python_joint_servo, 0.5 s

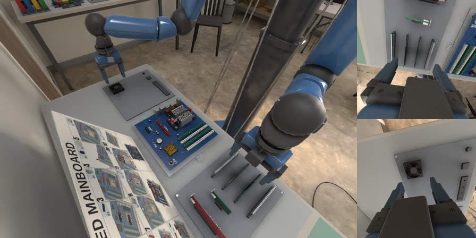R joints 21 18 82 0 -100 68, 515 -385 85, 0 0 -100, -100 -1 0, 70. L joints 8 -3 116 0 -113 -8, 399 262 126, 0 0 -100, 0 -100 0, 94. Torso joints 786. Base. Camera 675 271 556, -40 -47 -78, -78 62 3
right.servo_j([0.374, 0.316, 1.425, 0.004, -1.743, 1.193])
right.gripper.move(0.070)
left.servo_j([0.144, -0.060, 2.031, 0.000, -1.971, -0.144])
left.gripper.move(0.094)
torso.move(0.786)
base.move(0.000, 0.000, 0.000)

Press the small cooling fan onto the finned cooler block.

right.servo_j([0.401, 0.354, 1.232, 0.000, -1.584, 1.165])
